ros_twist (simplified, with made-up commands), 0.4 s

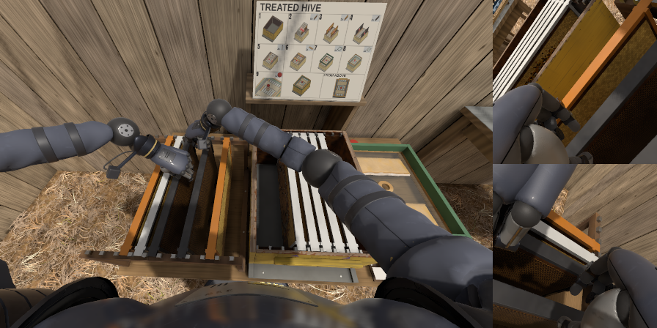R 573 173 292, 13 -4 -99, 28 96 0, 16, tips 15 25 124, 15 68 125, 6 43 74, -10 40 66, -22 39 59. L 436 212 292, 13 -3 -99, 26 96 0, 16, tips 15 -25 124, 15 -68 126, 6 -43 74, -10 -40 66, -22 -39 60. Base. Head 0 54. Camera 123 0 806, 58 0 -81, 0 -100 0

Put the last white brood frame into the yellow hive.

right_twist: {linear: {x: 0.000, y: -0.001, z: -0.001}, angular: {x: 0.00, y: 0.00, z: 0.00}}
right_gripper: {position: 0.016}
right_thumb: {thumb_x: 0.000, thumb_y: 0.000, thumb_z: 0.000}
right_index: {index_x: 0.000, index_y: 0.000, index_z: 0.000}
right_middle: {middle_x: 0.000, middle_y: 0.000, middle_z: 0.000}
right_ring: {ring_x: 0.000, ring_y: 0.000, ring_z: 0.000}
right_little: {little_x: 0.000, little_y: 0.000, little_z: 0.000}
left_twist: {linear: {x: 0.000, y: 0.000, z: 0.000}, angular: {x: 0.00, y: 0.00, z: 0.00}}
left_gripper: {position: 0.016}
left_thumb: {thumb_x: 0.000, thumb_y: 0.000, thumb_z: 0.000}
left_index: {index_x: 0.000, index_y: 0.000, index_z: 0.000}
left_middle: {middle_x: 0.000, middle_y: 0.000, middle_z: 0.000}
left_ring: {ring_x: 0.000, ring_y: 0.000, ring_z: 0.000}
left_little: {little_x: 0.000, little_y: 0.000, little_z: 0.000}
cmd_vel: {linear: {x: 0.000, y: 0.000}, angular: {z: 0.476}}
head: {pan: 0.00, tilt: 0.00}
